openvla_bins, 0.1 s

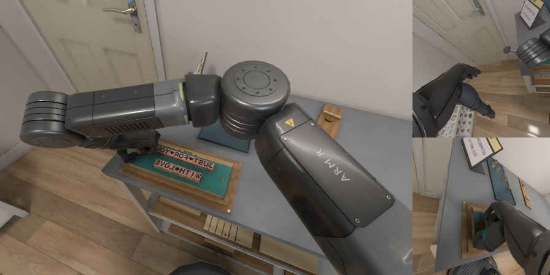R -176 44 453, -5 66 75, 73 -49 48, 19, tips 17 23 107, 17 71 107, 7 44 69, -10 40 61, -22 40 55. L -385 -14 156, -5 66 75, 20 74 -64, 96, tips 15 12 123, 21 -106 124, 4 -106 125, -13 -107 122, -28 -104 102. Base. Head -12 35. Camera 404, 5 -66 -75

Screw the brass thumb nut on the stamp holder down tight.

128 128 128 129 110 108 51 128 128 128 128 127 128 128 128 128 128 128 129 127 129 128 128 128 128 128 128 128 255 128 128 128 128 128 128 128 128 128 128 128 128 128 128 128 128 128 128 128 128
